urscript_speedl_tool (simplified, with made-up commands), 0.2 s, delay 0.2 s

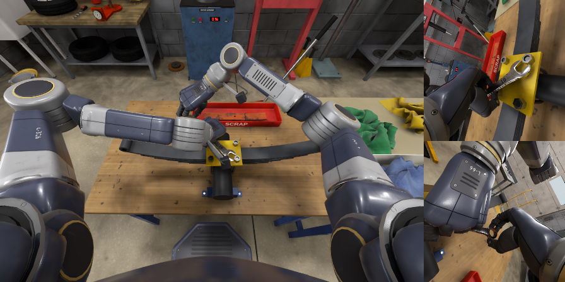R -76 425 387, -26 96 13, -82 -15 -55, 20, tips 16 30 124, 25 66 126, 6 64 126, -10 43 56, -22 41 51. L -4 478 316, -20 96 19, -68 0 -73, 0, tips 17 -40 106, 19 -50 108, 7 -45 63, -10 -43 56, -22 -42 51. Base. Head 0 56. Camera 644, 0 83 56, 100 0 0

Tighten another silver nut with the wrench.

right: speedl(in_tool([-0.006, -0.036, -0.001, 0.02, -0.02, 0.11]), a=5)
right: rq_move(242)
right: set_thumb([0.000, 0.000, 0.000])
right: set_index([0.000, 0.000, 0.000])
right: set_middle([0.000, 0.000, 0.000])
right: set_ring([0.000, 0.000, 0.000])
right: set_little([0.000, 0.000, 0.000])
left: speedl(in_tool([0.001, -0.024, 0.000, 0.04, -0.01, 0.10]), a=5)
left: rq_move(255)
left: set_thumb([0.000, 0.000, 0.000])
left: set_index([0.000, 0.000, 0.000])
left: set_middle([0.000, 0.000, 0.000])
left: set_ring([0.000, 0.000, 0.000])
left: set_little([0.000, 0.000, 0.000])
set_base([0.000, 0.000, 0.00])
set_head([0.00, 0.00])
